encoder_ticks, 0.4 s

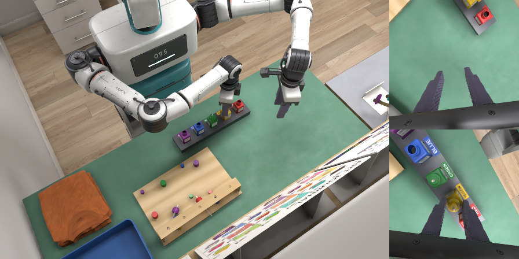R joints 91 -18 -91 83 -89 89 -128, 302 173 89, 0 0 -100, -75 66 0, 33. L joints 113 56 -101 100 -76 95 -75, 455 293 196, 0 0 -100, -88 48 0, 45. Torso joints 386. Base. Camera 836 -251 1178, -42 22 -88, 51 86 -3
3079,1842,1011,2987,1034,3057,592,33,3334,2683,895,3189,1185,3132,1194,45,386,0,0,2048

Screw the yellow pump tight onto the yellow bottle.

3079,1842,1011,2987,1034,3057,565,0,3334,2683,895,3189,1185,3132,1194,45,386,0,0,2048
